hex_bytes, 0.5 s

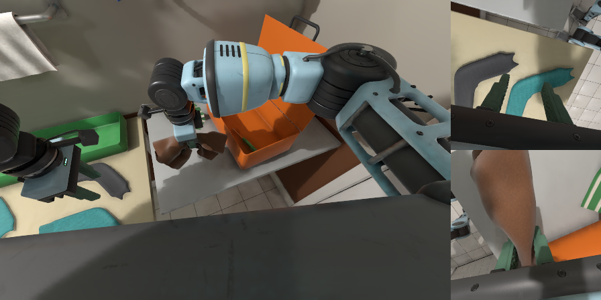R -106 381 279, -1 100 10, -24 -9 97, 21. L -327 360 128, 1 100 1, 38 0 -92, 50. Base. Head -6 57. Camera 1308, 0 84 54, 100 0 0

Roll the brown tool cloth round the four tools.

94467E96186F83462ED877B081A7F88008008008BB800800800800800
